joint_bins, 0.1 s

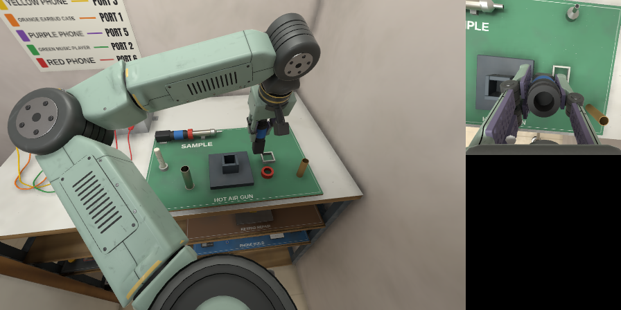R joints -44 106 64 125 81 101 91, 622 -129 959, 33 2 -94, 9 -100 1, 31. Torso joints 572. Camera 234 -10 1300, 67 -8 -74, -12 -99 0

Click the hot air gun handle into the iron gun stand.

114 130 121 131 121 127 136 3 128
